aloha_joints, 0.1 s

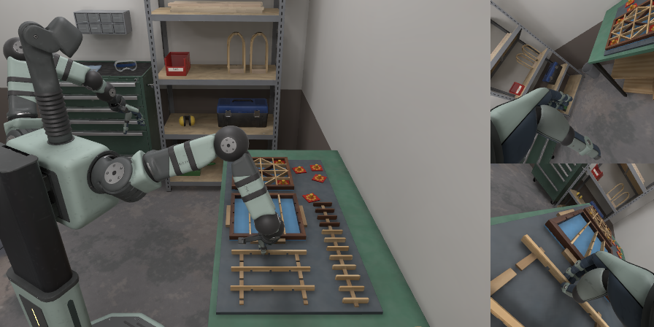R joints 131 49 -55 98 -59 -15 -78, 322 -505 29, 0 1 -100, 87 50 0, 2, tips 13 31 103, 19 45 105, 5 45 105, -8 33 52. L joints 161 24 27 124 35 -4 -6, 483 183 253, 0 0 -100, -100 0 0, 81, tips 13 10 103, 18 -89 104, 3 -89 105, -11 -90 102. Torso joints 710. Base. Camera -470 -877 834, 76 43 -48, 49 -87 1
[2.809, 0.413, 0.471, 2.159, 0.617, -0.072, -0.104, 1.00, 0.013, 0.010, 0.103, 0.018, -0.089, 0.104, 0.003, -0.089, 0.105, -0.011, -0.090, 0.102, 2.294, 0.849, -0.967, 1.705, -1.036, -0.257, -1.359, 0.02, 0.013, 0.031, 0.103, 0.019, 0.045, 0.105, 0.005, 0.045, 0.105, -0.008, 0.033, 0.052, 0.710, 0.000, 0.000, 0.000]

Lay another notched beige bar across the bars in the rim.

[2.810, 0.413, 0.471, 2.159, 0.617, -0.071, -0.105, 1.00, 0.013, 0.010, 0.103, 0.018, -0.089, 0.104, 0.003, -0.089, 0.105, -0.011, -0.090, 0.102, 2.313, 0.834, -0.989, 1.713, -1.045, -0.265, -1.352, 0.00, 0.014, 0.042, 0.100, 0.018, 0.037, 0.102, 0.004, 0.037, 0.102, -0.008, 0.033, 0.050, 0.710, 0.000, 0.000, 0.000]
